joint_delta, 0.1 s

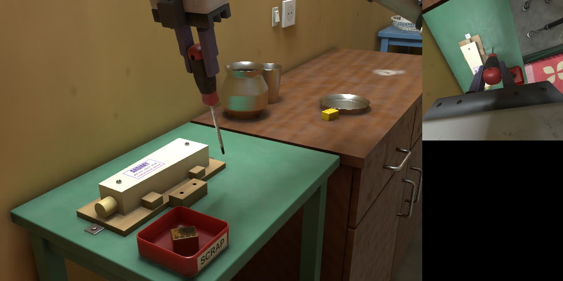R joints 18 112 -78 94 -68 114 -3, 651 221 1017, -2 -24 -97, -99 11 -1, 31. Torso joints 536. Base. Camera 243 770 1179, 54 -75 -39, -82 -57 -3

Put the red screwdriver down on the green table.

R522502507546510518266491
